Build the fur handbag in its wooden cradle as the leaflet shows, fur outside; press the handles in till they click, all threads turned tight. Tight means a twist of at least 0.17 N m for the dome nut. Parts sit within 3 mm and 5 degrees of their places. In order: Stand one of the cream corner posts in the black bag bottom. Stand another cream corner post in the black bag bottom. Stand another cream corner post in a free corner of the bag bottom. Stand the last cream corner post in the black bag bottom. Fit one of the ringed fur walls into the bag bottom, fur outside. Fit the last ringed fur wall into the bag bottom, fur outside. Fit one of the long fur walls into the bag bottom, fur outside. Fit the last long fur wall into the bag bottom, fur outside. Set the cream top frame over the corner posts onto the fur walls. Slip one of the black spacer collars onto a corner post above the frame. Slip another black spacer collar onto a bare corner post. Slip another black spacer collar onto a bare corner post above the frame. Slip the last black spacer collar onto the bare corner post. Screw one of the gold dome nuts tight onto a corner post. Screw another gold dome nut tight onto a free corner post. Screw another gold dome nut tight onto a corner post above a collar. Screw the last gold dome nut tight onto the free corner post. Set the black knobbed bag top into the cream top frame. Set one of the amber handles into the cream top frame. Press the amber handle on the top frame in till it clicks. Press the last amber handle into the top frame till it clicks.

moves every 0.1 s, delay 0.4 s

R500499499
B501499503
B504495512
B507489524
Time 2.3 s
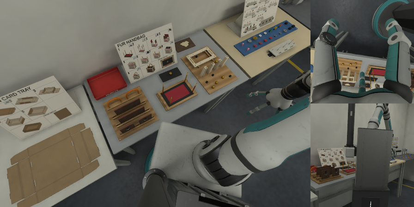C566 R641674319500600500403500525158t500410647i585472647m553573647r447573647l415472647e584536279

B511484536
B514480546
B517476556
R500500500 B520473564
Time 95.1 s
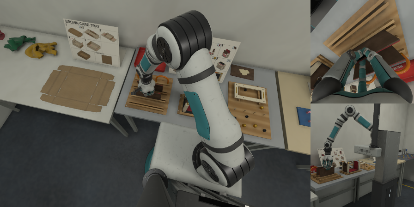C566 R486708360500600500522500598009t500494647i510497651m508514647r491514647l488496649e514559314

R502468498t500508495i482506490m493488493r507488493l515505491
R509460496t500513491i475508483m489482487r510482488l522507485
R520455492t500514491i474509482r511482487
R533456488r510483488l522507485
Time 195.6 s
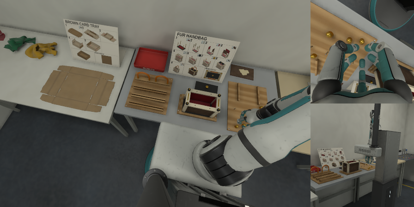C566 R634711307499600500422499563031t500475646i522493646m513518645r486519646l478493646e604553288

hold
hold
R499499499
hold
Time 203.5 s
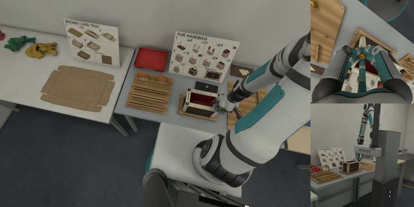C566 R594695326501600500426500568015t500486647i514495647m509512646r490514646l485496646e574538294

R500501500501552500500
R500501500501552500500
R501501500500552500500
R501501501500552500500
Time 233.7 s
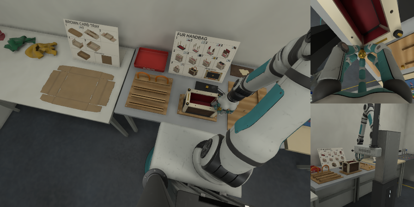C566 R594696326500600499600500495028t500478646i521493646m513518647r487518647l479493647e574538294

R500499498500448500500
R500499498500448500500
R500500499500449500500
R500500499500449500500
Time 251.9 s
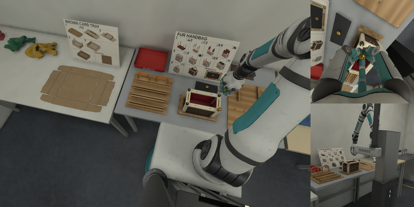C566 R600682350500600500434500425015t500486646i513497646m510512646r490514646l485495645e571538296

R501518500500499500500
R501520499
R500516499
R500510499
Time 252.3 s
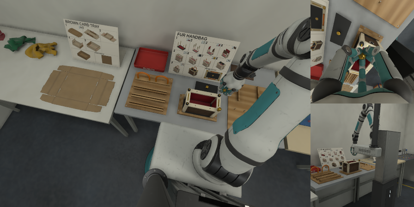C566 R600683350500600500433500425015t500486646i513497646m510512646r490514646l485495645e572539296

R500507499501500500500
R500506498
R500506499
R500505499
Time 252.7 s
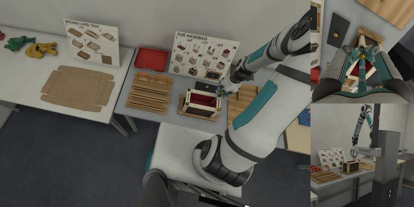C566 R600692350500600500434500425015t500486646i513497646m510512646r490514646l485495645e574543301

hold
hold
hold
R501501498500522500500
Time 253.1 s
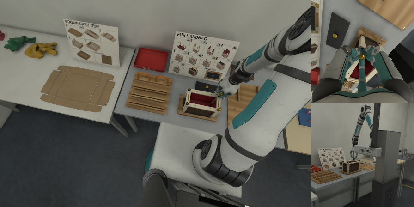C566 R600695350500600500434500425015t500486646i513497646m510513646r490514646l485495645e576545303

R500501498500544500500
R500500498500552500500
R500500498500553500500
R500501498500553500500
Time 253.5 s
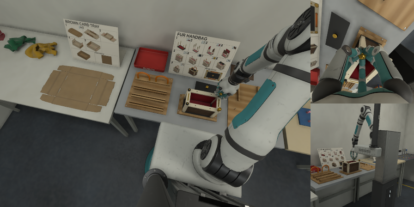C566 R600695350500600500431500428015t500486646i513497646m510512646r490514646l485495645e576545304

R500500498501553500500
R499500498501553500500m481481483l521511484
R499500499500553500500
R499500499500552500500
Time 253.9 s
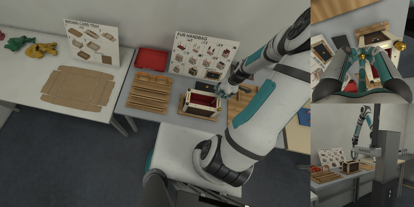C566 R600695350500600500400500496015t500486646i513497646m510512646r490514646l485495645e576545304

R499500499500552500500
R500500500500553500500
R500500500500552500500
R500500500501552500500
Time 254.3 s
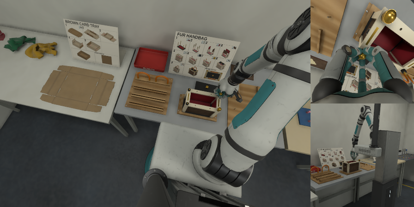C566 R600695349500600500428500569015t500486646i513497646m509513646r490514646l485495645e576545304

R500500500501552500500
R500500500500552500500
R501500500500552500500
R501500500500553500500
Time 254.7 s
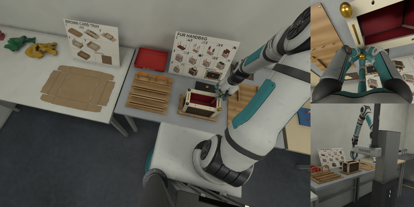C566 R600695350500600500498500600015t500486646i513497646m509513646r490514646l485495645e576545304

R501500500500553500500r517478481l521512484
R501500500500552500500
R502500500500552500500
R502500500500552500500
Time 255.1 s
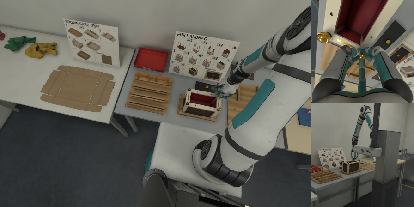C566 R599695350500600500570500572015t500486646i513497646m509513646r490514646l485495645e575545304

R502500500500552500500
R502500499500552500500
R502500499500552500500
R502500499500553500500
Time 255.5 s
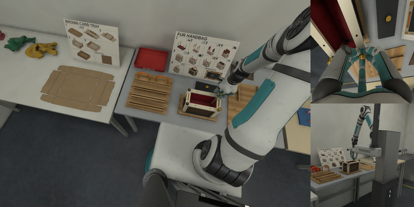C566 R600695350500600499600500500015t500486646i513497646m509513646r490514646l485495645e576545304

R502500498500553500500
R502500498500552499500
R501500498500552499500
R501500498501552500500
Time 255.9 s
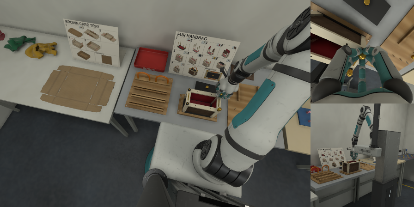C566 R600695350499600499571500429015t500486646i513497646m509513646r490514646l485495645e576545304

R501500498501539500500
R500500498500517500500
hold
hold
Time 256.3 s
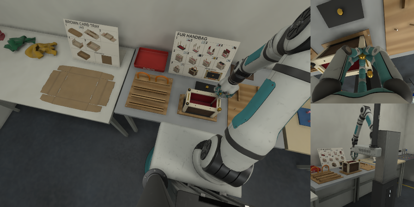C566 R600695350500600500499500400015t500486646i513497646m509513646r490514646l485496645e576545304

Rt500512494i482504489m486486489r512483488l516508490
Rt500503498i494501497m496496497r504495497l505502497
Rt500499500i501500500m500501500r500501500l499500500
hold
Rm500501500r500501500
Rt500500499i500500499l499500499
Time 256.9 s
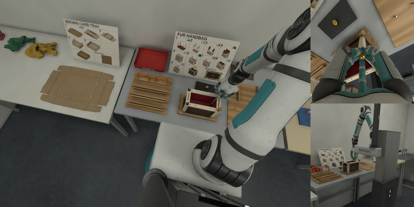C566 R600695350500600500474500403015t500486646i513497646m510513646r490514646l485495646e576545304

Rt500497499i503499499m501502499r498502499l497500499
Rt500495499i504498499m502504499r497503499l495499499
Ri504498500
Rt500497500i504498500m502502500r499501500l498499501
R501499499500496500500t500498501i503499501r500500501
R500499499500477500500m500500501r501499501
R499499499500457501500i501499501l501500501
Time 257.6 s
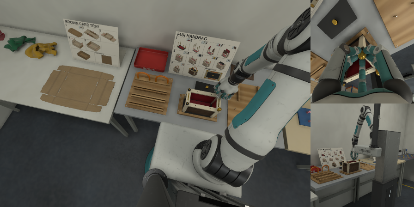C566 R600696350500600500475500403023t500482645i517496646m511516646r488517646l481494645e576545304

R499499499500449501500
R500499498500448500500
R500499498500448500500
R500499499500448500500
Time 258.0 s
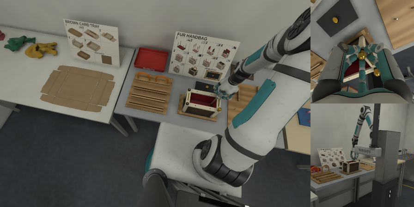C566 R600696350500600500489500401028t500478646i521494646m513518646r487518646l479493646e576545304

R500499499500449500500
R500499499500449500500
R500499499500448500500
R500499499500448500500
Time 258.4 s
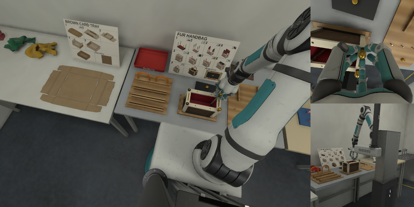C566 R600696350500600499562500422028t500478646i521493647m513518647r487518647l479493647e576545304

R500499499500448501500
R500499499500448501500
R501500499500448500500
R500500499500448500500
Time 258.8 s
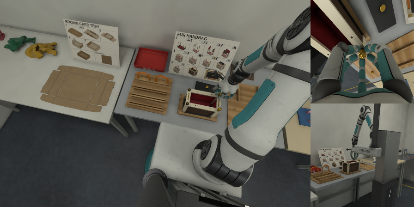C566 R600695350500600499599499488028t500478646i521493647m513518647r487517647l479493647e575545304

R500499499500448500500
R500499499500448500500
R500499499500448500500
R500499499500448500500
